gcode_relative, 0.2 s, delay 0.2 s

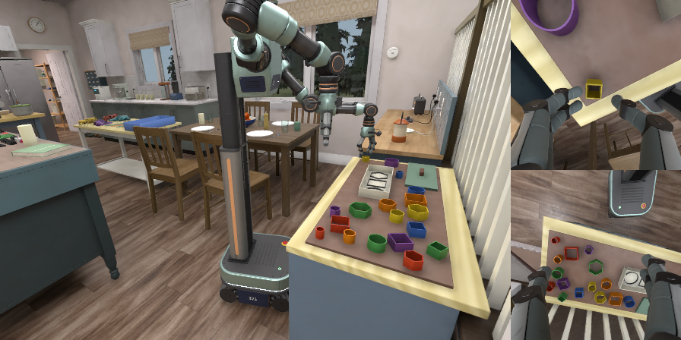R 364 -369 308, 0 0 -100, 0 100 0, 126, tips 0 -75 146, 12 74 147, -12 74 147. L 600 227 73, 0 0 -100, -77 -64 0, 41, tips 0 31 145, 12 -27 146, -12 -27 146. Base. Camera 347 -1279 534, -24 90 -36, 97 24 -5

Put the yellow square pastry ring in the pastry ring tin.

T2 G91 G1 X-0.8 Y1.2 Z0.0 A0.0 B0.0 C0.0 S42.8
